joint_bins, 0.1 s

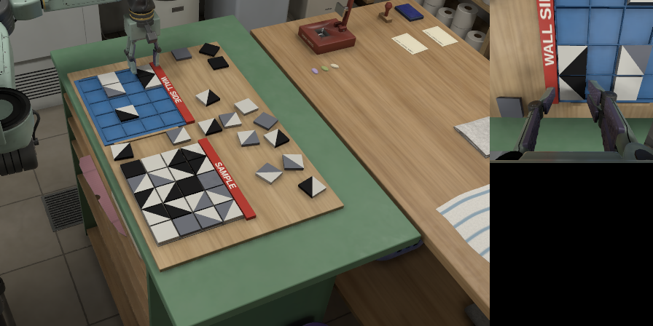R joints -86 107 88 91 -107 -91 -95, 645 340 54, 0 0 -100, -100 1 0, 56. Torso joints 619. Base. Camera 192 -1008 1081, 37 61 -70, 89 -45 8

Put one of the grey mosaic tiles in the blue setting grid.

137 129 130 115 128 126 134 120 128 128 128 128
